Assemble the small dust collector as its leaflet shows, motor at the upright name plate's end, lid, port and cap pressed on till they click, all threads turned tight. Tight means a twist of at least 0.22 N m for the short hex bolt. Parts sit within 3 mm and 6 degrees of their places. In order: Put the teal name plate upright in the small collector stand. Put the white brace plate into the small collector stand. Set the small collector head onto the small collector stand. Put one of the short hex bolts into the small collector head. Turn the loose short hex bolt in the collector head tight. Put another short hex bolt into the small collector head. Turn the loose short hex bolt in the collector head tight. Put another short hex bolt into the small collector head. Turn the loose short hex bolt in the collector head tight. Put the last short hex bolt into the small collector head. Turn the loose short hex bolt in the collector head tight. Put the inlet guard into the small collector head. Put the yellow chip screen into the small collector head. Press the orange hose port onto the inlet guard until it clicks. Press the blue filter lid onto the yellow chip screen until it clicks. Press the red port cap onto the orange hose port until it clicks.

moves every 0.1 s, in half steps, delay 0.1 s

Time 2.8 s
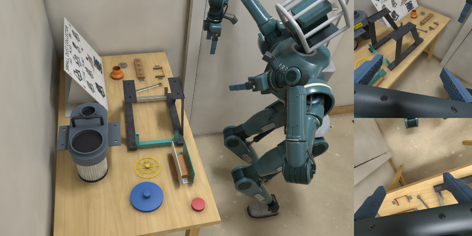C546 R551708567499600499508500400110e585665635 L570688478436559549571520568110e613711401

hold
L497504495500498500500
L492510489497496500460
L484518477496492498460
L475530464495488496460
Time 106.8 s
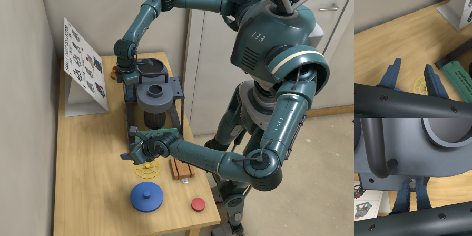C546 R467718487503600502545501410012e496646552 L472727425440569539554499584045e566663365

R501500502505608504500
R501500502505608504500
R501500502505608504500
R500500500504606502500
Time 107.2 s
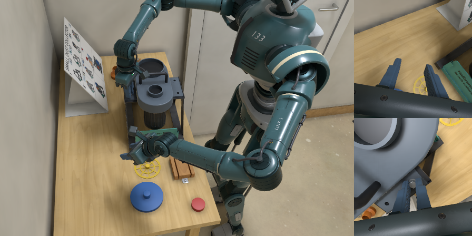C546 R467718487503600503468504405012e496645552 L472727425440569539554499584045e565663365

R500500500504606502500e498492494
R500500500505606504500
R500500500505606504500
R500500500504606502500
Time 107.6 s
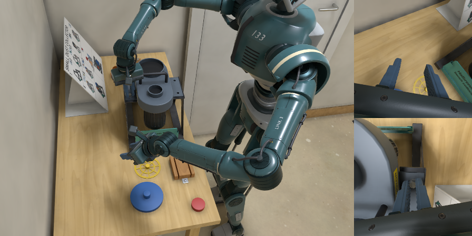C546 R467718487504600503406504467012e496644552 L472727426440569539554499584045e565663365

R500500500504606502500
R500500500505606504500
R500500500505606504500e500490497
R500500500505606504500
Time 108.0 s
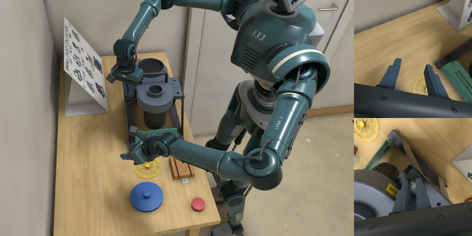C546 R467718487504600502411503545012e496644552 L472727425440569539554499584045e565663365

R498500501505606504500
R498500501505608504500
R498500501503606505500
R498500501503604505500
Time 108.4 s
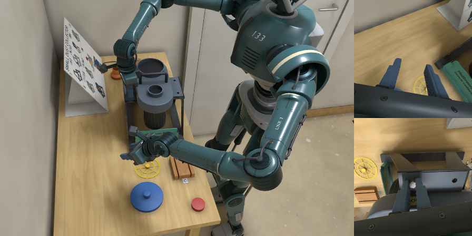C546 R467718487504600502472499596012e496642551 L472727425440569539554499584045e565663365

R498500501505606504500e500486493
R498500501505608504500
R498500501505606504500
R498500501505606504500
